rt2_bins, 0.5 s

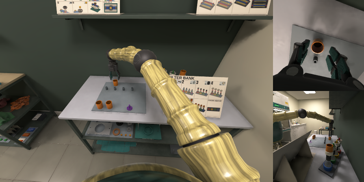R 1017 1 98, 0 0 -100, -28 -96 0, 63. Base. Head -13 40. Camera 133 -19 644, 75 -17 -64, -22 -98 0

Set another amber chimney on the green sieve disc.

0 129 131 124 128 128 128 110 128 128 128 128 128
